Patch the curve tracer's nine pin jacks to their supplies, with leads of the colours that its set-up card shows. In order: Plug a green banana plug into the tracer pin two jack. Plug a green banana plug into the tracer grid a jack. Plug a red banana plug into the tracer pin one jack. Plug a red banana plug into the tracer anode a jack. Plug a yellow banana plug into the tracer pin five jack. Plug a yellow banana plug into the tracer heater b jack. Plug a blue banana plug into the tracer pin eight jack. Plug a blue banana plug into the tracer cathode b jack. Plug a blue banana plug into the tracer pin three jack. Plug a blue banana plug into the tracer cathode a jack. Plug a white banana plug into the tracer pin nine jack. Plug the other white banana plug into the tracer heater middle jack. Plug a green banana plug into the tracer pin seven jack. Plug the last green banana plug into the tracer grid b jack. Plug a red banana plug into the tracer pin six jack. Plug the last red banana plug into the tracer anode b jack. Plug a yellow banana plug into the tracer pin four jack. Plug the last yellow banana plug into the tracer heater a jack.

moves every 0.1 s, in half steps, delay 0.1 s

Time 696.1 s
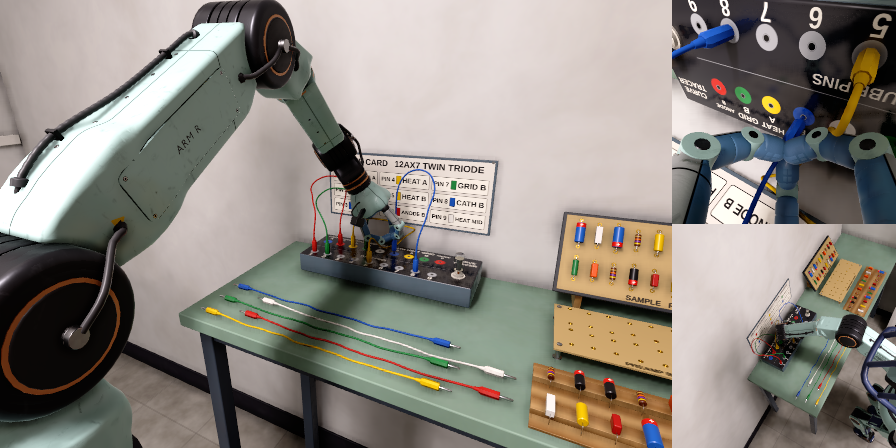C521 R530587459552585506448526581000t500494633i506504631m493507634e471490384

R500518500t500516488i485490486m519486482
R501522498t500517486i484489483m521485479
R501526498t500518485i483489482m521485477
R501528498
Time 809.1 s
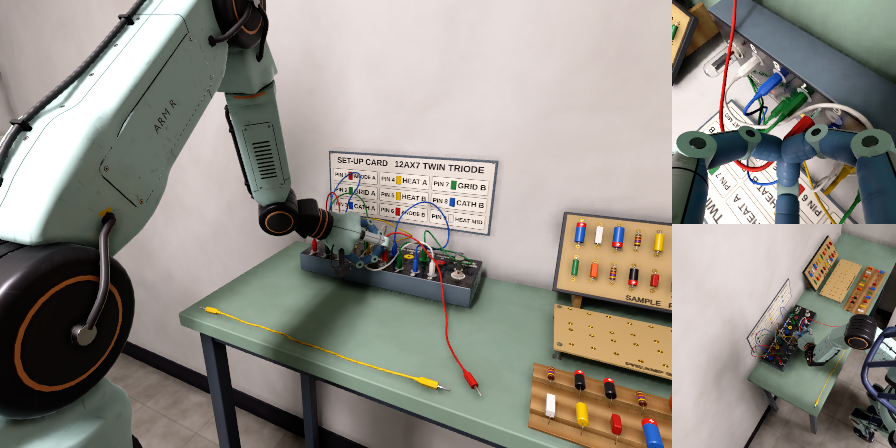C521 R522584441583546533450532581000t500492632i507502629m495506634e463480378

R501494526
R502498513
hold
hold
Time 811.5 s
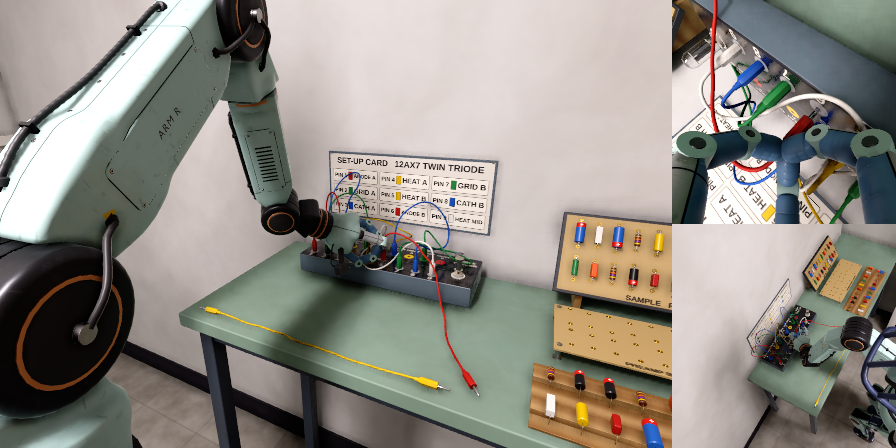C521 R522586445582546533450532580000t500492632i508502629m495506634e463482380

R501500496476492536500t500512492i489496492m516487484
R501498496472492543500t500513491i488495491m517486483
R501500498471490545500t500512491m517486483
R500500500474490542500t500510493i490496493m515487485
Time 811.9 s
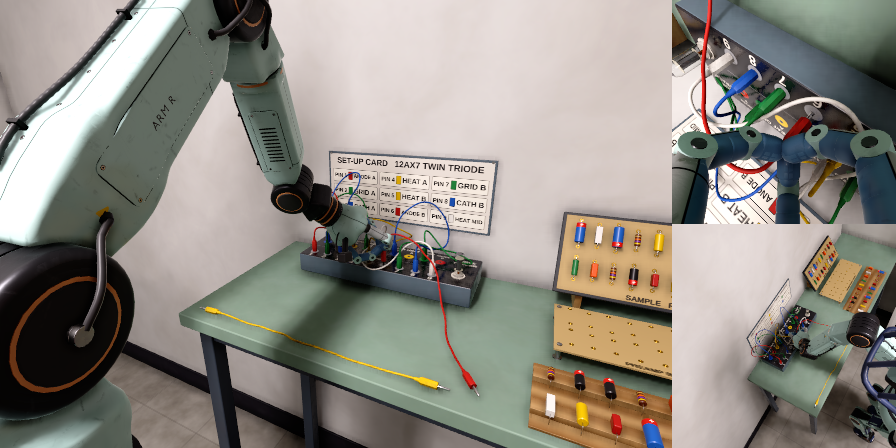C521 R522586444566570527438531572000t500492632i507502630m495507635e466475373

R499498502476490538500t500509494i492497495m514488487
R499504502483492528500t500508495i493498495m513489488
R497512501
R498518499t500510493i491497493m514487486
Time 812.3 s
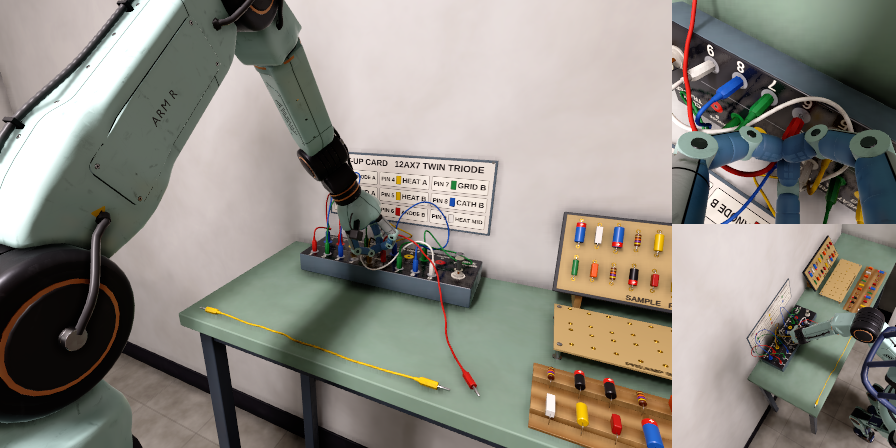C521 R522587445547586520428525564000t500492632i507502630m495507635e469475371

R499522497t500511492i489495491m517486483
R499526497t500513491i487494490m519485481
R499528497t500515490i486494488m521484478
R499528497t500516489i484493486m522483476
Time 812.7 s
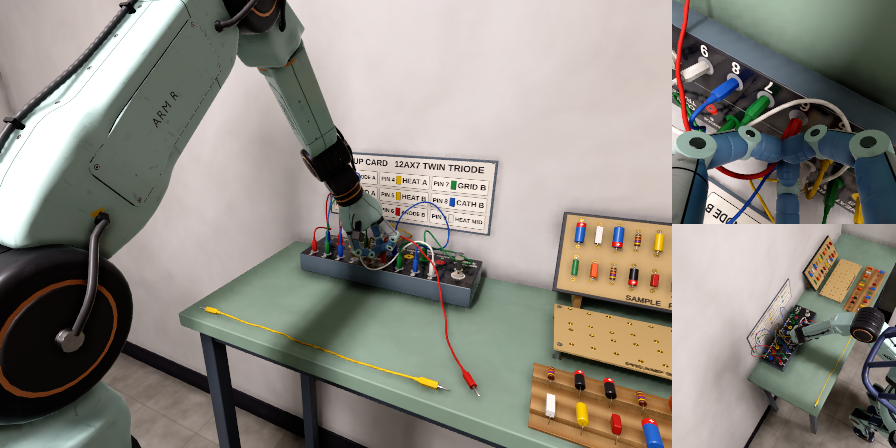C521 R522588445546586520427524564000t500492632i507502630m495507635e469476372

Rt500517488i483492485m523483475
hold
hold
R498508499t500516489i484493486m522484476
R499500502t500508493i491497492m513489485
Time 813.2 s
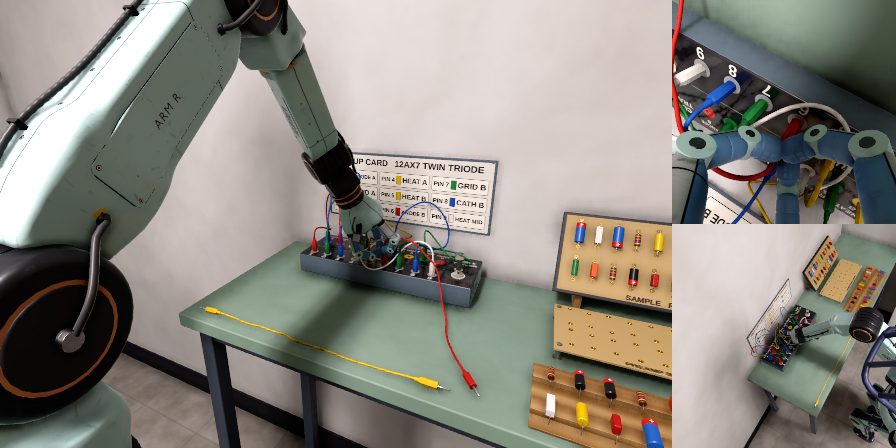C521 R522589445546586520427524564000t500492632i507502630m495507635e470476372

R497494501t500498499i502503500m499497495
R494488498t500492501i507506503m492502498
R488470493t500492501i507506503m490502499
R482452485498500499500
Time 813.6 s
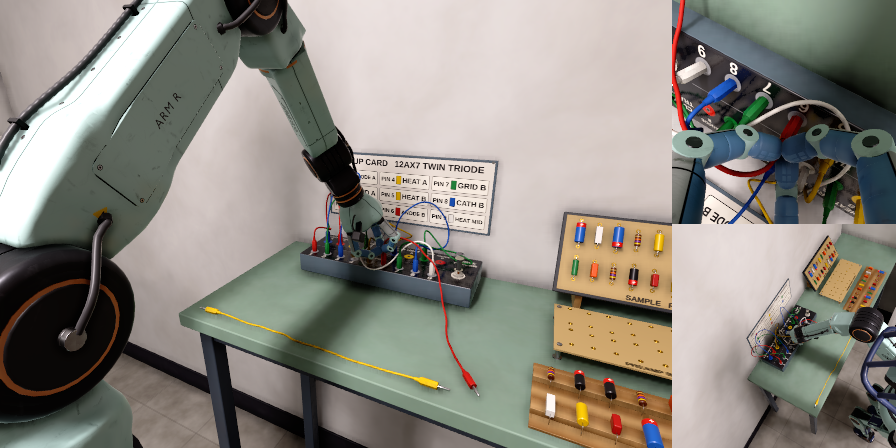C521 R521587445546587519427524564008t500487632i510505631m491507632e468474371

R483442458496500501500t500498500m497501500
R492440427491500501500
R511462404484498503500t500501500
R530492394480498503500
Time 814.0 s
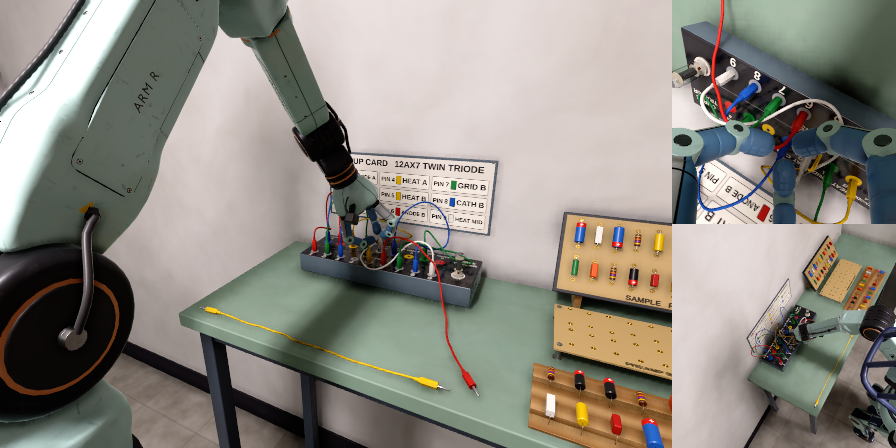C521 R519576436546587517427526563017t500483633i514508633m486508632e465466362

R539512393475498504500
R539516391471496502500
R538520395471496502500
R538526395471498504500
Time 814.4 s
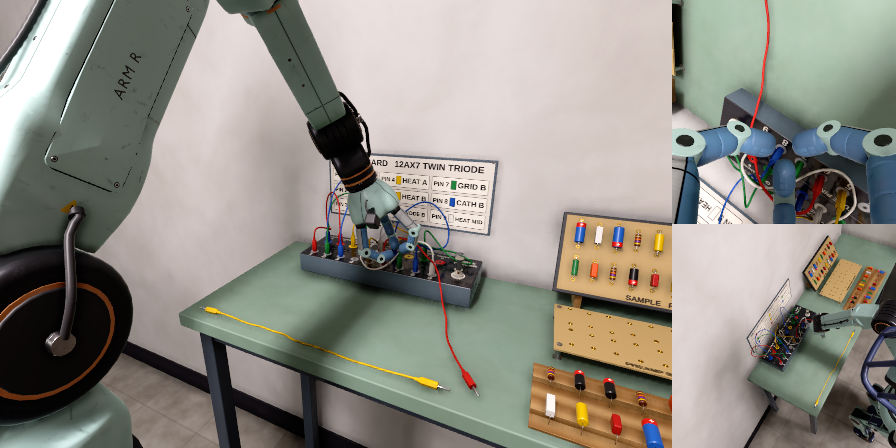C521 R526576412544590503425535556016t500484633i514508633m486508632e467462354

R540534395471496504500
R537538397473496503500
R537540398478498503500
R536542400482498502500
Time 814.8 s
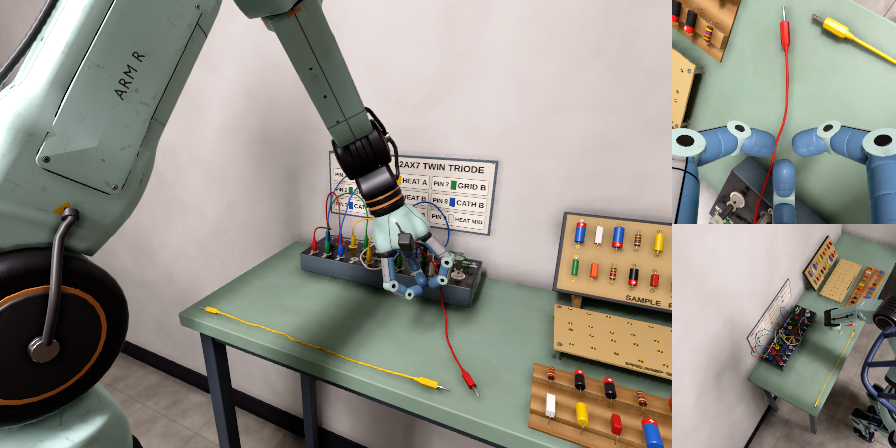C521 R535583389542590486422543545016t500484633i514508633m486508632e472463352

R532542412489500500500
R526540429
R515538452
R508534473
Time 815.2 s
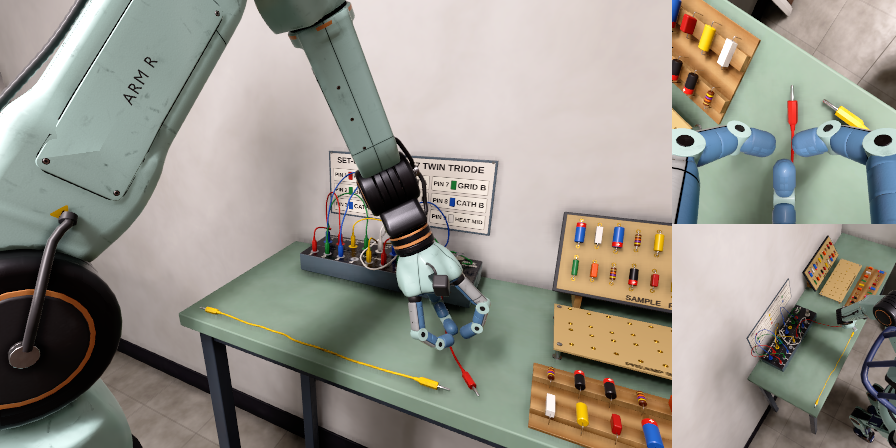C521 R543593369541589479421546541016t500484633i514508633m486508632e479466350

R503518491
R501506498
hold
hold
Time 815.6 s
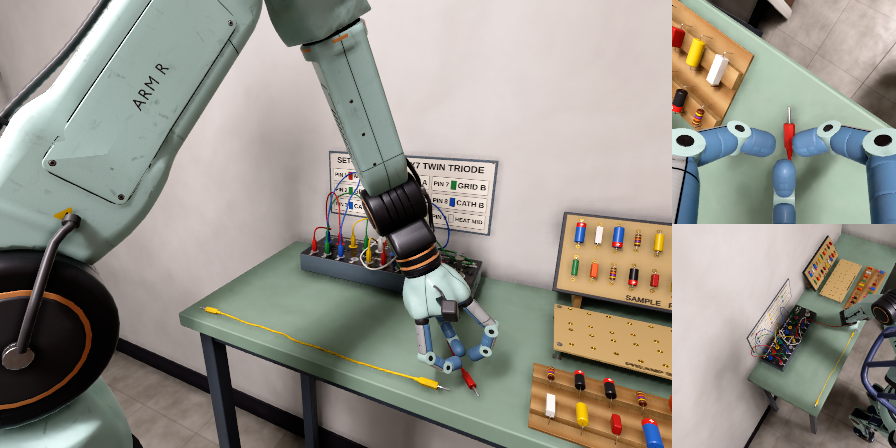C521 R544597366541589478422547541016t500484633i514508633m486508632e482468351

R504500506500508500500
R507500511500520500500
R508502513500532500500
R507502515500542500500
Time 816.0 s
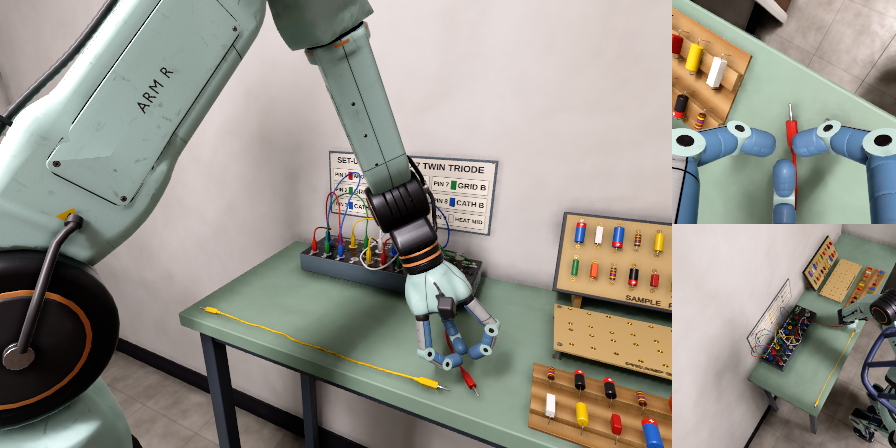C521 R544597367539589474426547549016t500484633i514508633m486508632e483469352

R507502515500546500500
R506504513498546499500
R506504513498546499500
R508504513500546500500
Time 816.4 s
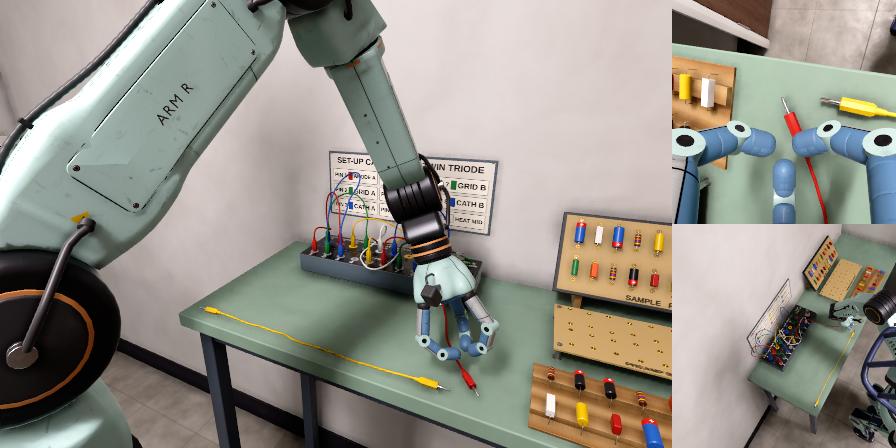C521 R545598370528588462447547571016t500484633i514508633m486508632e486474357

R508504513500544500500
R506506513500544500500
R506508513500542500500
R507512511500534500500
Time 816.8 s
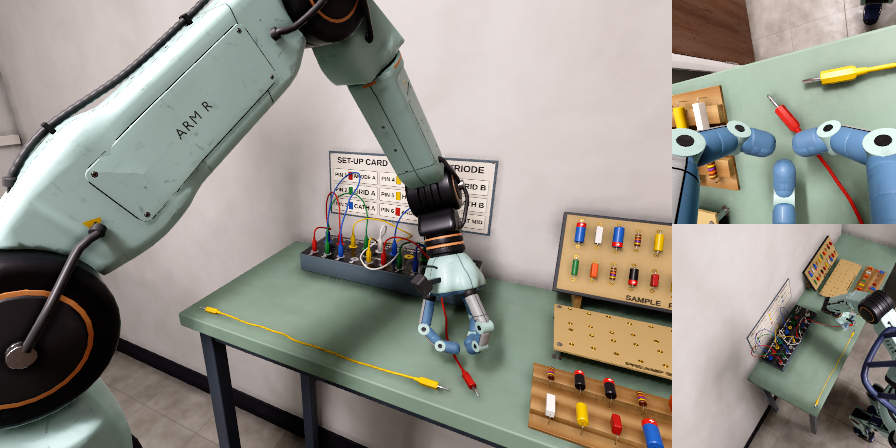C521 R546599373513588455474547585016t500484633i514508633m486508632e491480360

R504516508500522500500
R501520504500512500500
R501514503
hold
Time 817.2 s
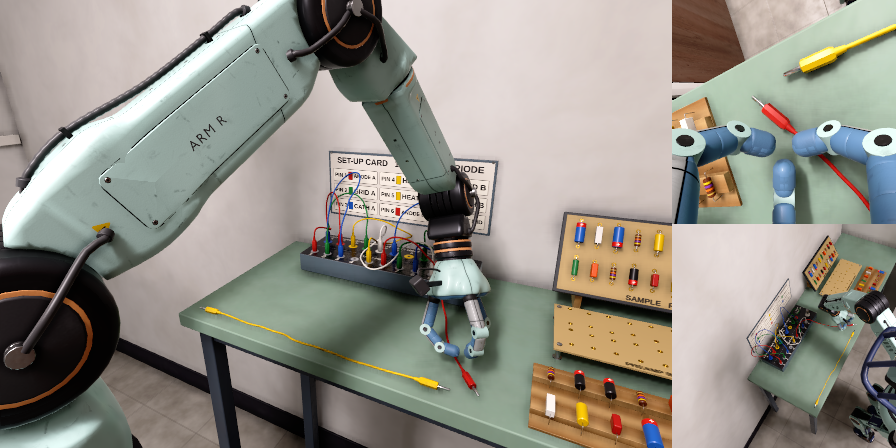C521 R547603374506588453487547587016t500484633i514508633m486508632e495486363

hold
hold
R499506491500496500500
R497512484501492498500
R498520482501490498500
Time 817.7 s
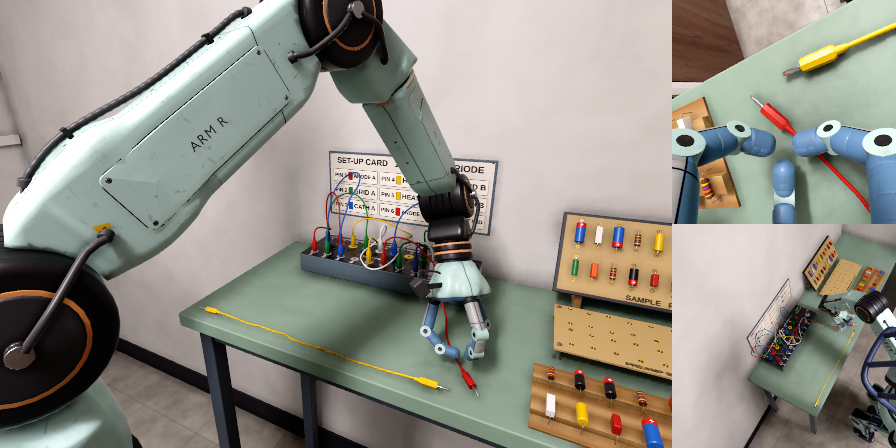C521 R547603374507588454486547587016t500484633i514508633m486508632e496486363

R497526484500492500500
R499524491
R499516496500498500500
R500508500
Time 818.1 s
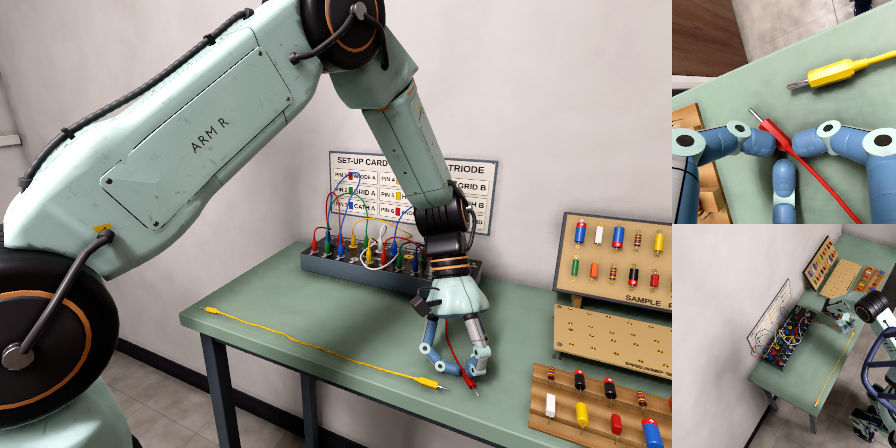C521 R547608370510588454481547586016t500484632i514508633m486508632e496487363

Rt500500501
hold
Rm500500501
Rt500504501i496498500m504498500
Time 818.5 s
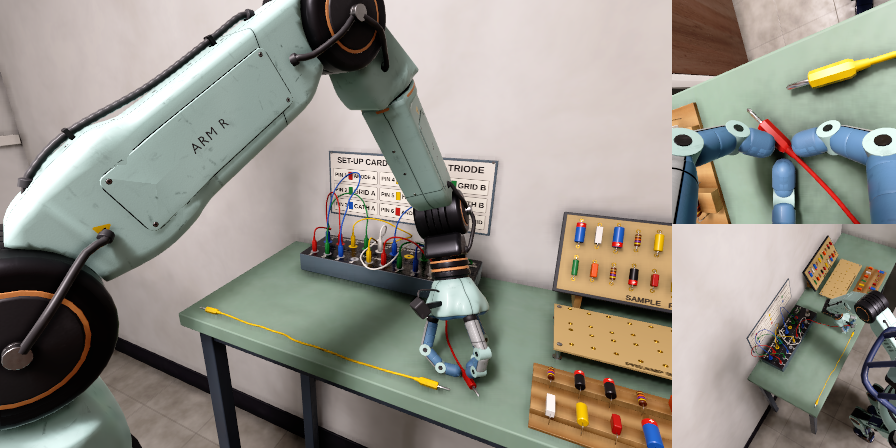C521 R547608370510588454481547586016t500484632i514507632m486508632e496487363

hold
Ri496498500m504498500
Ri496498500m504498500
Rt500504501i500501500m504498501
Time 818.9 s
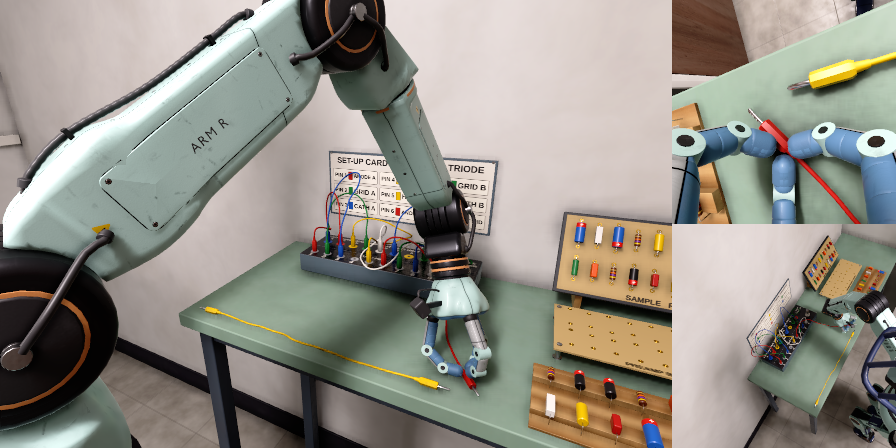C521 R547608370510588454481547586010t500485632i511506633m491505632e496487363

Ri500500499m504498500
Rt500501499i497498498m502499498
R500510500t500504497i491495495m507496494
Rt500508495i487493491m511493490
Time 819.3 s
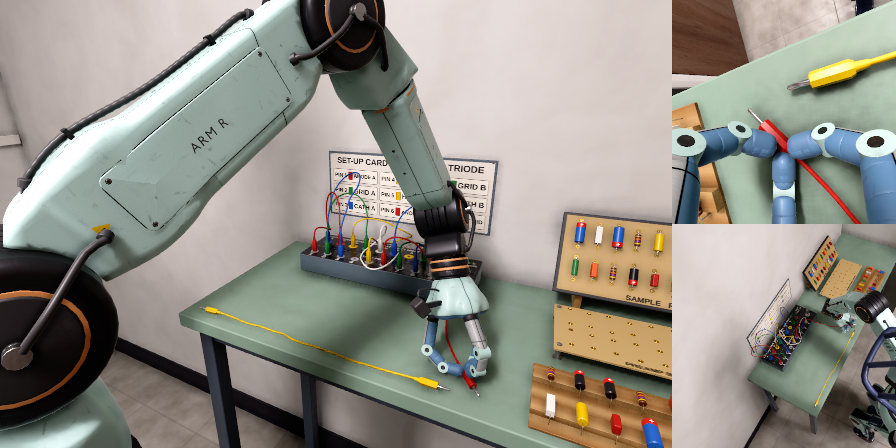C521 R547608370510588454481547586008t500485631i510505632m492504633e496487363

Rt500509496i486493490m513493489
hold
Ri487494490
Rt500504500m514495490
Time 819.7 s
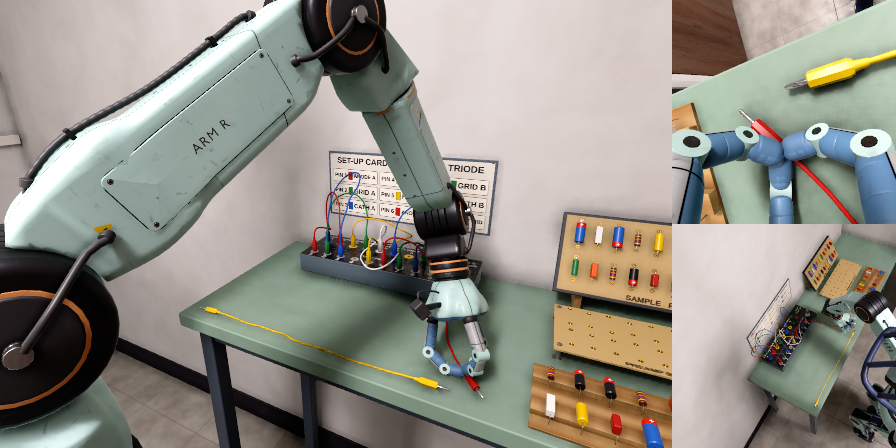C521 R547609370510588454481547586001t500491628i508502631m492502632e496487363

R500496500t500504499i487495490
R500488500
R500478500
R500472500t500505498i486494490m514495489
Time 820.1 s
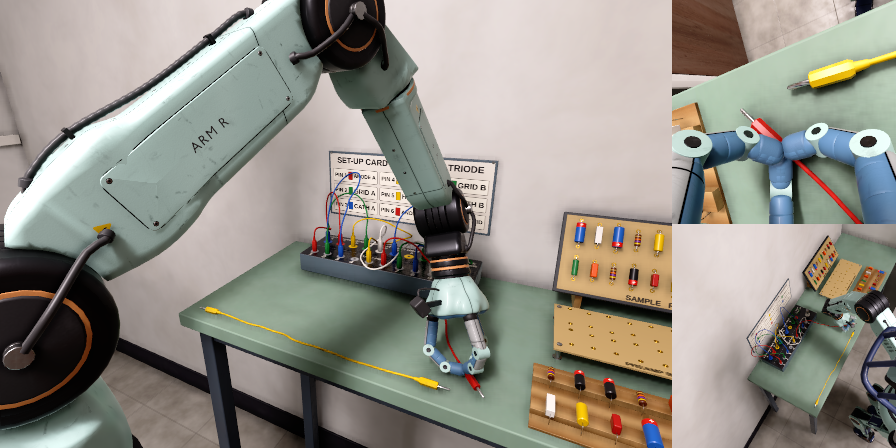C521 R547607370510588454481547586001t500491628i508502632m492502632e496487362

R500468500
R500468500m515494489
R500478500i486494489
Rt500506497
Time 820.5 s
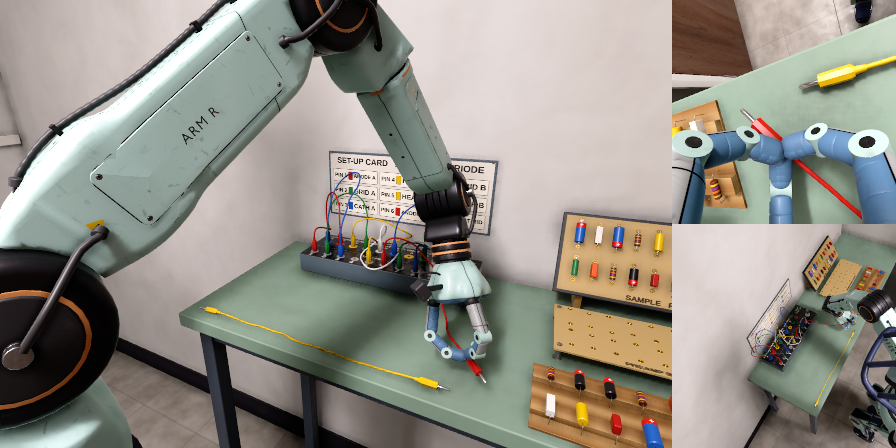C521 R546600370510588455481547586001t500491629i508502633m492502633e493482360

Ri485494489
hold
R499498502i485494488m516494488
R497480509504500499500
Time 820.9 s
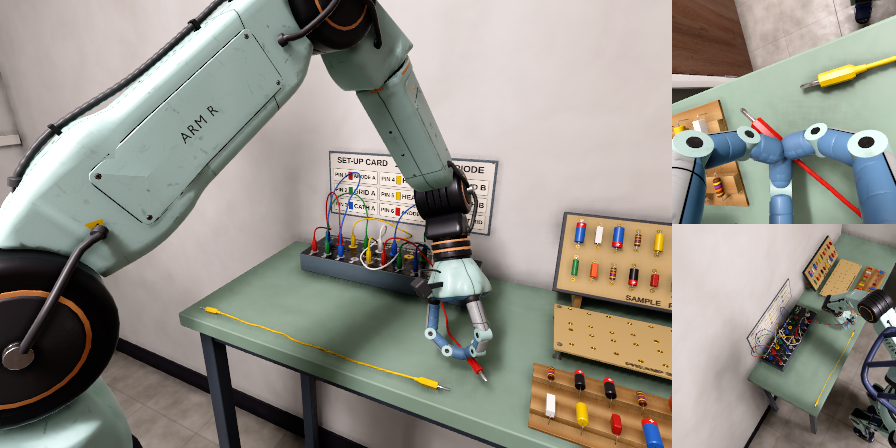C521 R547600370510588454481547586000t500492630i508502633m492502633e493482360

R493456521511502500500
R487434536525504503500
R484424550539506504500
R483428553550508503500
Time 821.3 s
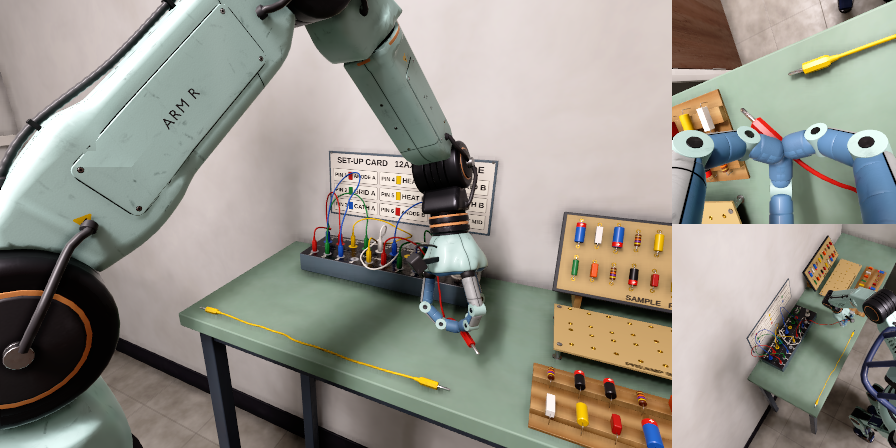C521 R544589377509594467482534592000t500492630i508502633m492502633e489476357

R483440553552508502500
R484450551552508502500
R484458545552508504500
R484462543552508504500
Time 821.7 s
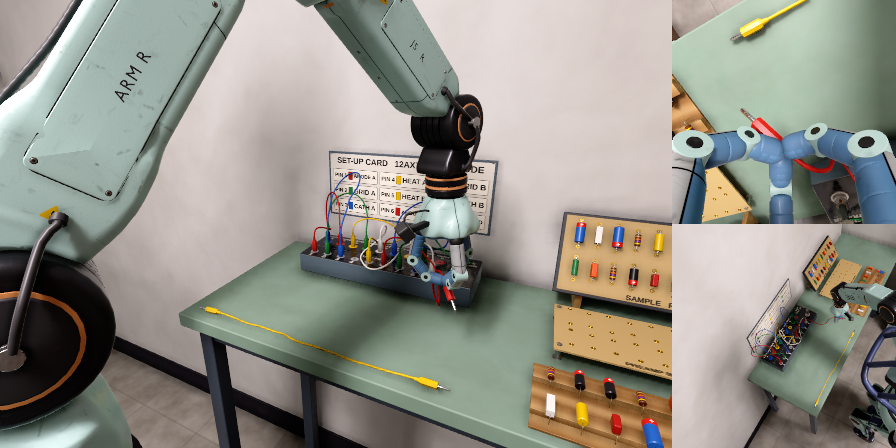C521 R540576390506599508488492599000t500492630i508502633m492502633e478463345

R487466542552508504500
R489470541554506503500
R494474540554506503500
R500478542554508503500
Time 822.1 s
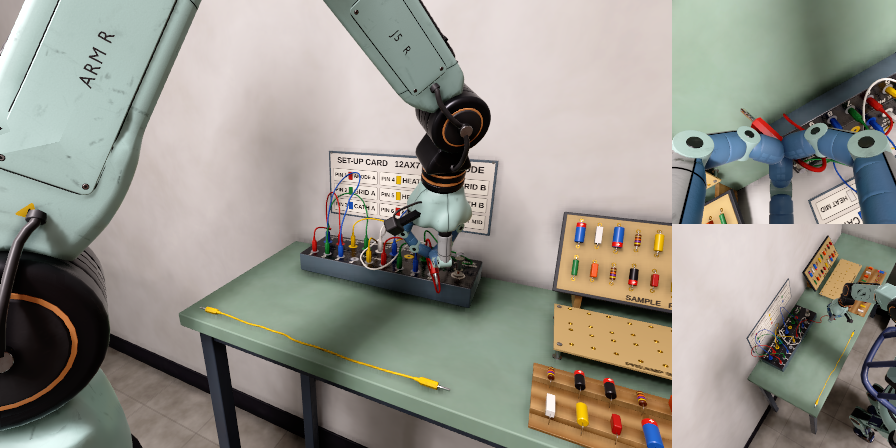C521 R537569399505591541493459591000t500492630i508502633m492502633e475459340

R503482546552508504500
R509488550552508502500
R516492555552508502500
R527496567548508502500
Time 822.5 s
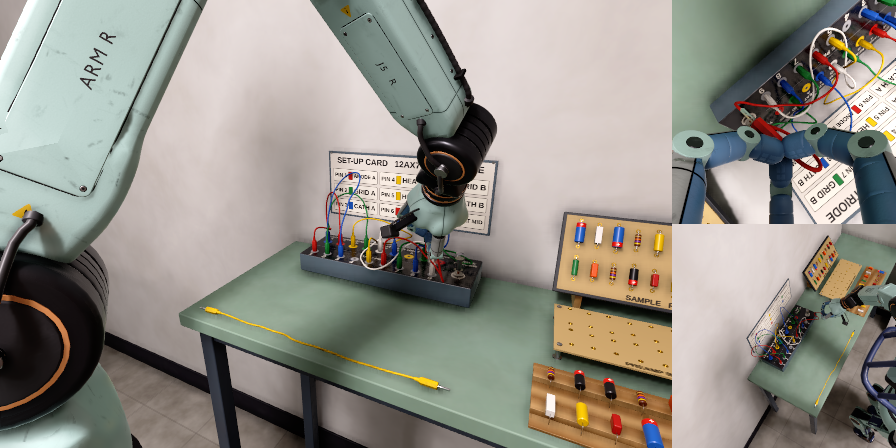C521 R538565411506569572499428569000t500492630i508502633m492502633e477460339

R537500581542508500500
R540504595527504501500
R539508599
R533520591
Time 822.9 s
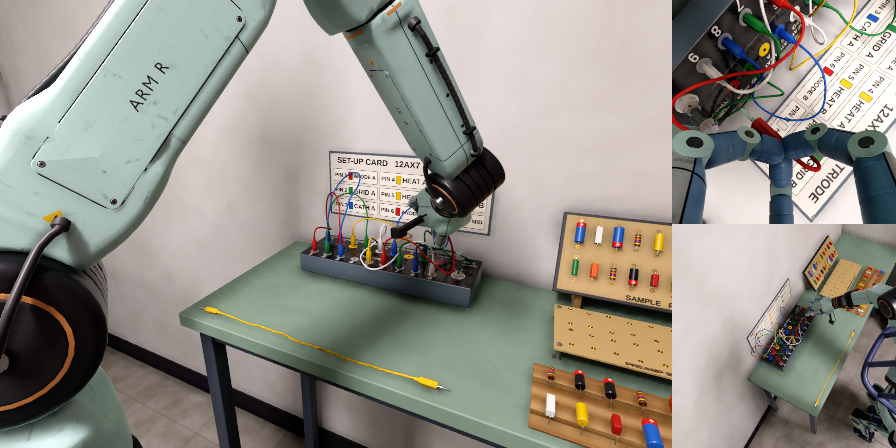C521 R547564432508550586503413550000t500492630i508502633m492502633e489470348

R527532573
R516538544
R506536519
R501524503
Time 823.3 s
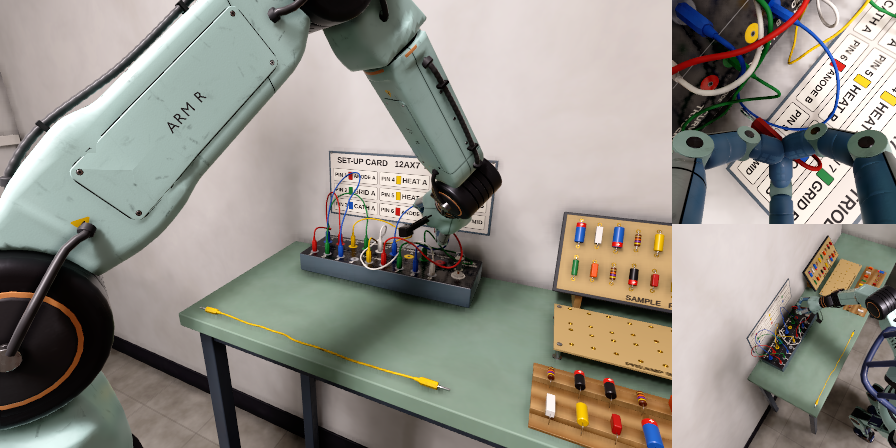C521 R550570443508550586503413550000t500492630i508502633m492502633e493477354

hold
hold
hold
R501514503
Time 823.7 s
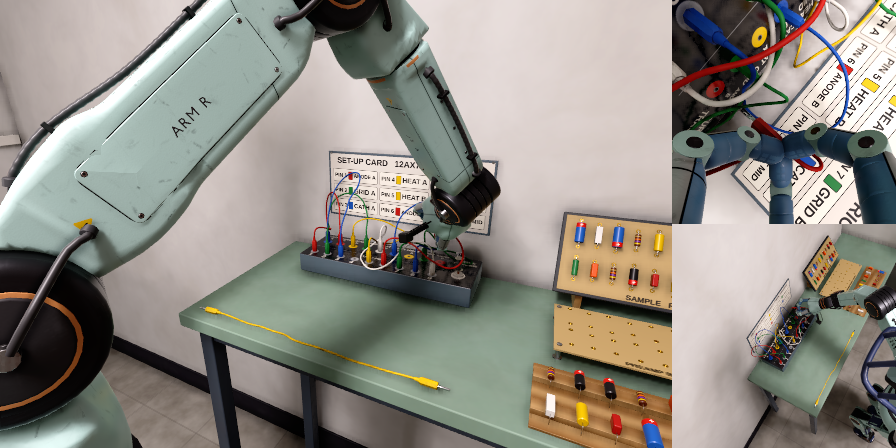C521 R550572443508550586503413550000t500492630i508502633m492502633e495479355

R505528504498500499500
R506532506496500501500
R506530506
R505528504497502501500
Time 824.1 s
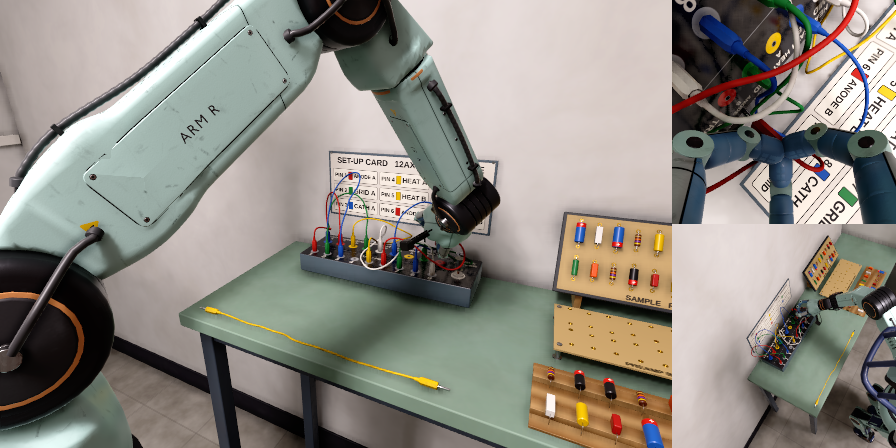C521 R551579444508551585503414551000t500492630i508502633m492502633e497483357

R505526504
R506518506
R509512510
R509508510
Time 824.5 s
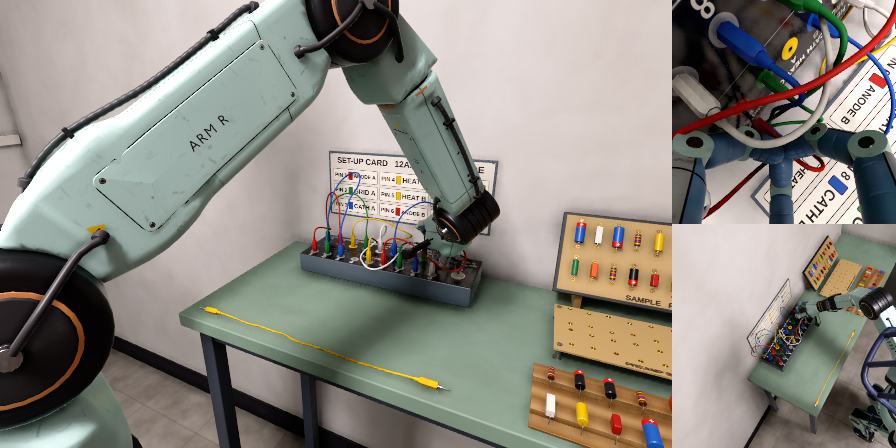C521 R553583445508552585504415552000t500492630i508502633m492502633e499486358

R507508509
R505506508
R504506506
R501506503
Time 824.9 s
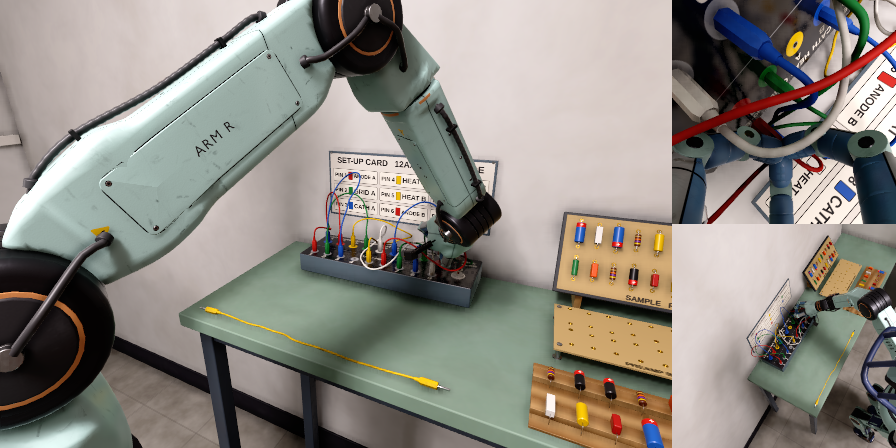C521 R554584447508552585504415552000t500492630i508502633m492502633e500488359

R500506500
R499506497
R499506497
R499504497
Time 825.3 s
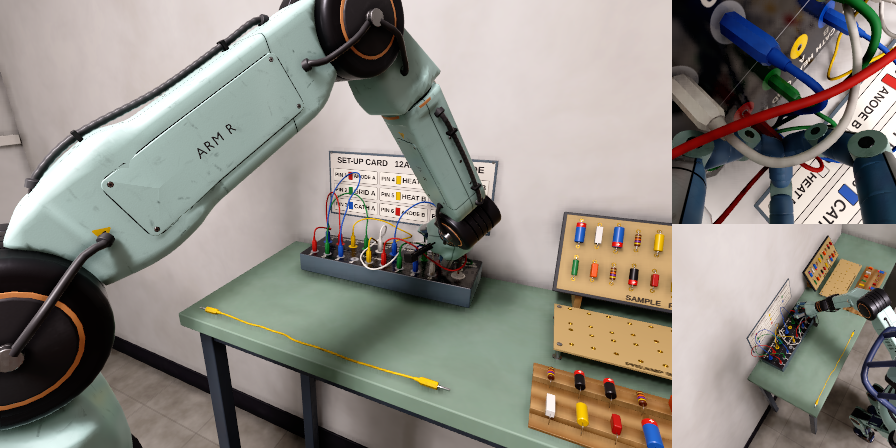C521 R554585447508552585504415552000t500492630i508502633m492502633e500489360

Rt500506496
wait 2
R500500500t500510493i479490482m521490481
R499500502496500501500t500512492i478489479m523489478
R497500501482500504500
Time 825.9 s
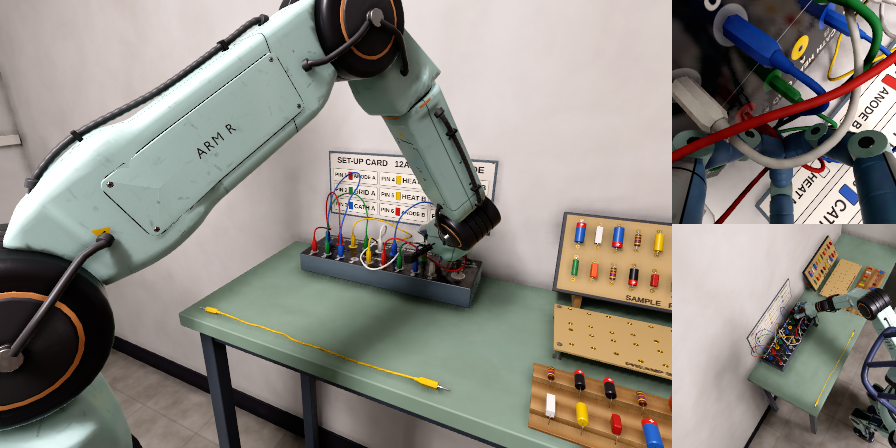C521 R554586447508552585504415552000t500492630i508502633m492502633e500489360

R497500501466500505500t500512491i477489478m524489477
R499500502458500504500t500512491
R501500503456500505500
R502502501456500505500
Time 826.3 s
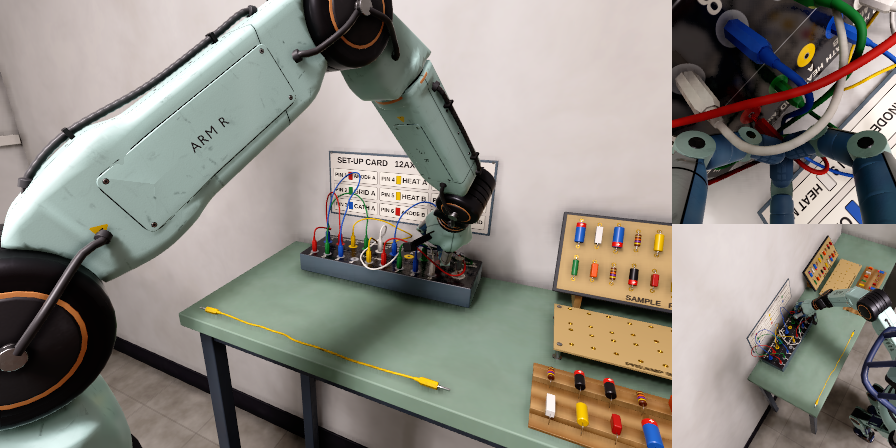C521 R553586447507569572506428569000t500493630i508502633m492502634e497486361

R500506500458500504500
R501510498473502503500
R501516498t500512490
R500520500
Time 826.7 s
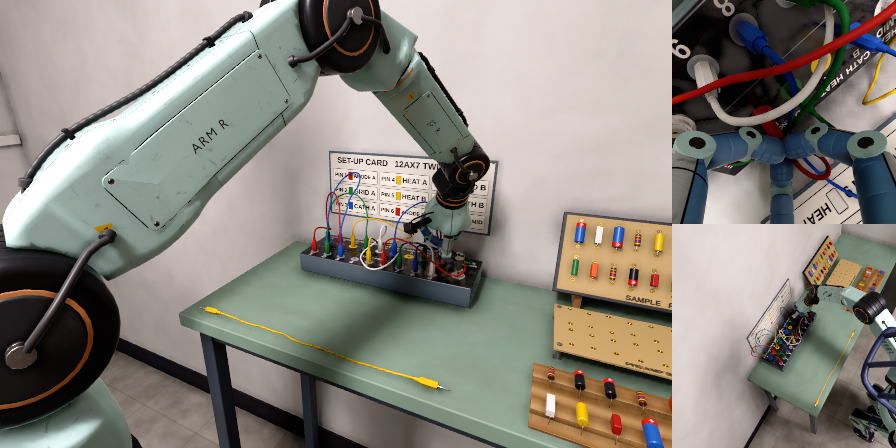C521 R554586446505586551508449586000t500493630i508502633m492502634e495488364

R500522500
R498524499
R498528499
hold
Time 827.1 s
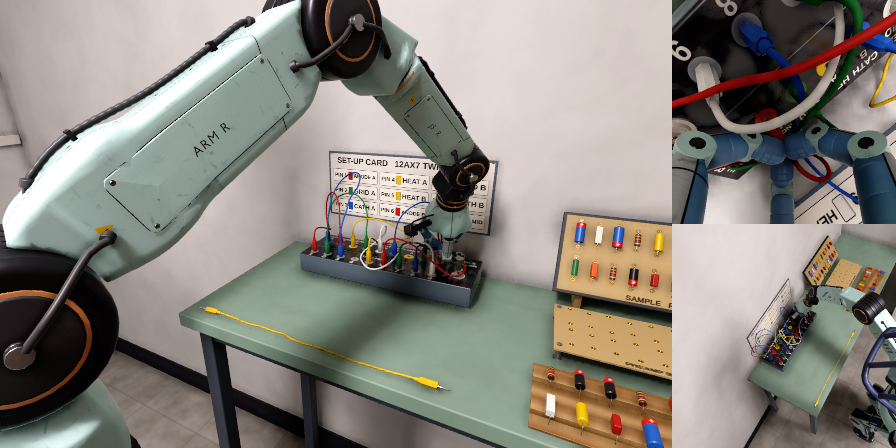C521 R554588447506586551508449586000t500493630i508503633m492503634e496489365

Rt500512491
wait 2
R500508500t500510492i479489481m522489480
R500500500t500503497i489495490m512495489
R499494497t500494501i501502497m499503497
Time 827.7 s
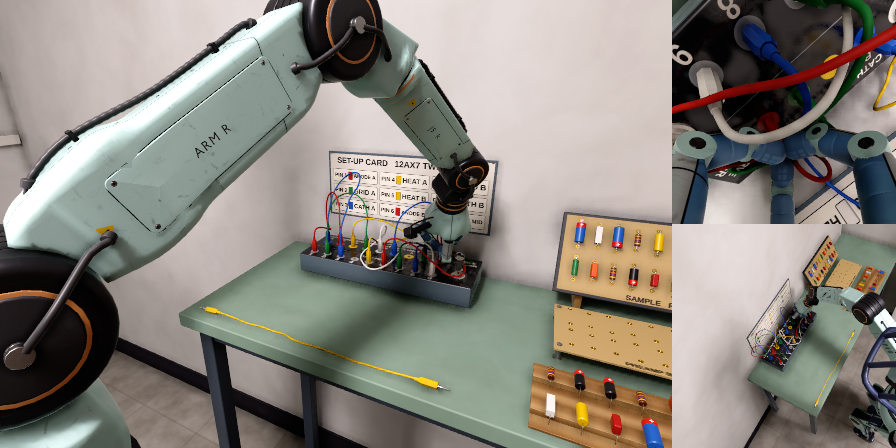C521 R554589447505586551508449586000t500493630i508503633m492503634e496489365

R499488496t500492502i506506499m494506499
R498470487i507507500m493507500
R494454476i506506501
R476440460i502502501m498502501
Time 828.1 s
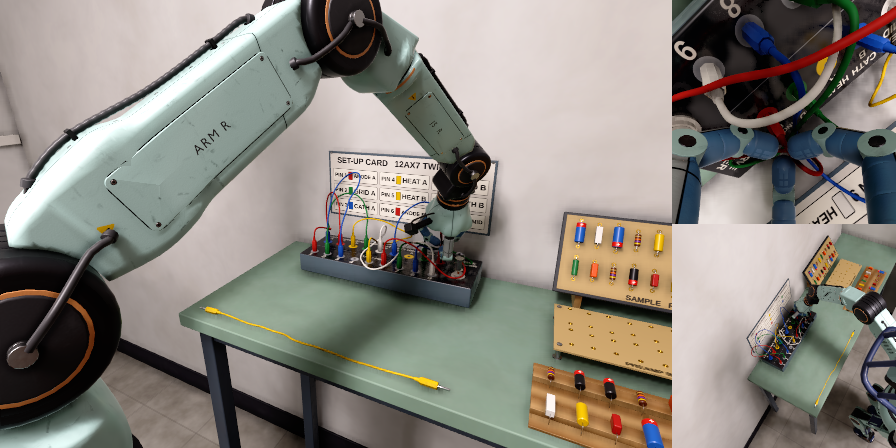C521 R554586445505586550508450586013t500485632i512507632m488507632e495487364

R458436445499498502500t500499500i500499500
R436452436496496505500m500499500
R419476435493494508500
R413494441492492510500
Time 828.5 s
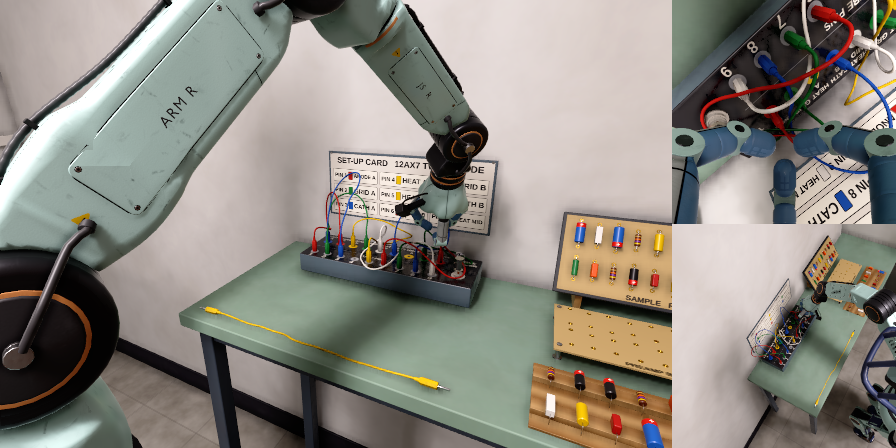C521 R543573432503587549508451587017t500484632i514508632m486508633e484470353

R406502449491490514500
R399508461490490516500
R395512473490490516500
R393516485489488517500
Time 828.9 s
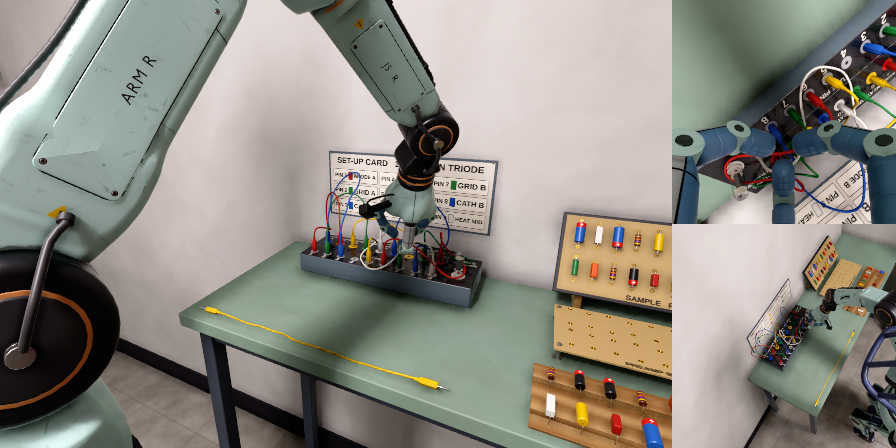C521 R522574422492590544506457590017t500484632i514508632m485508633e476463349

R394520494489488517500
R394524498489488517500
R396526499489488517500
R396530499489488517500
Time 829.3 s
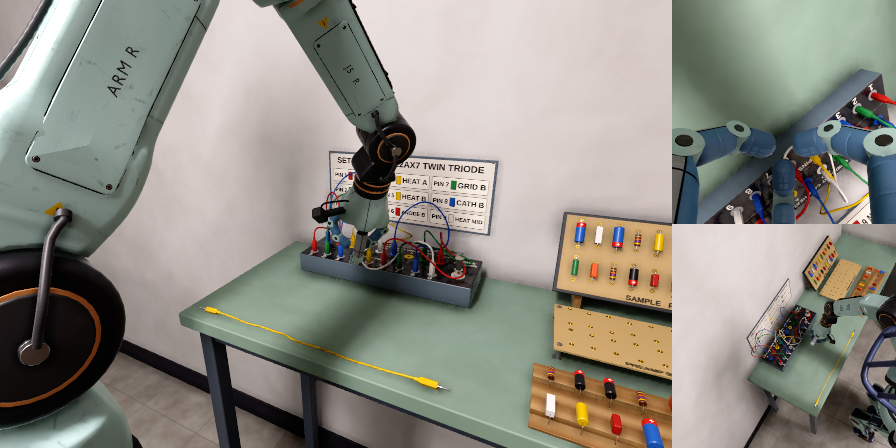C521 R502578420479591537503463593017t500484632i514508632m485508633e472462349

R396534499490488516500
R398534499490488516500
R401534498491490514500
R399534497491492512500
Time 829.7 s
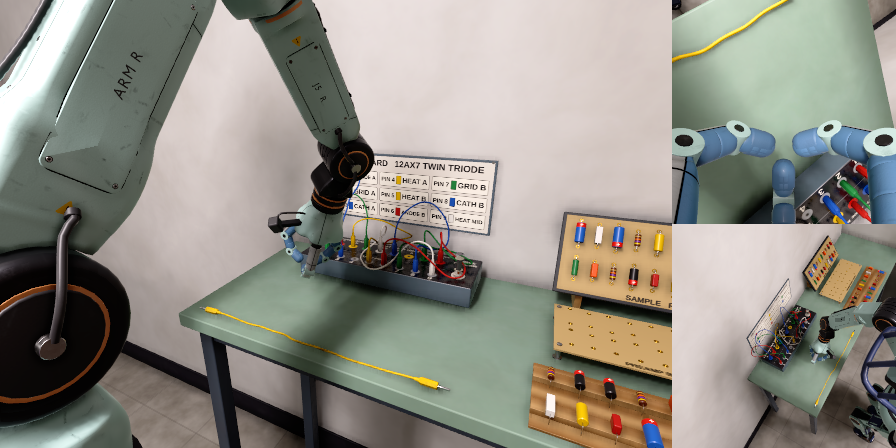C521 R479585419466590527499471596017t500484632i514508632m485508633e469463354

R396534499494492511500
R398534499497494509500
R401536498498498506500
R411536498
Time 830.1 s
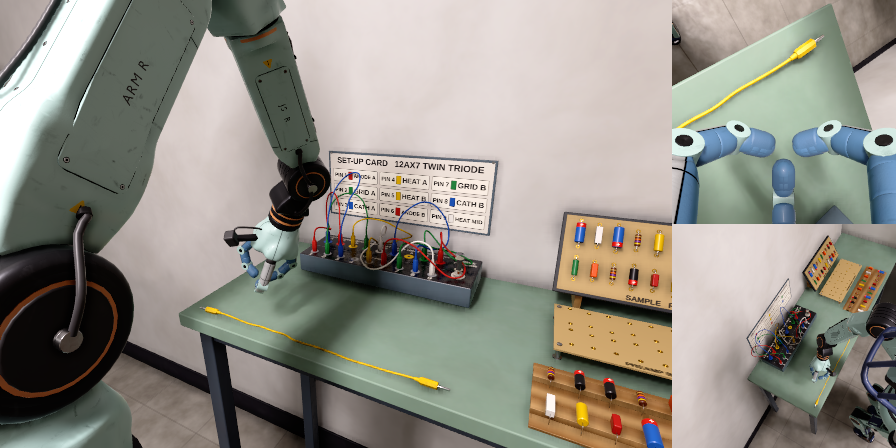C521 R456592419458589520496476597017t500484632i514508632m485508633e465465360

R429536498
R454534498
R475530497
R491518501
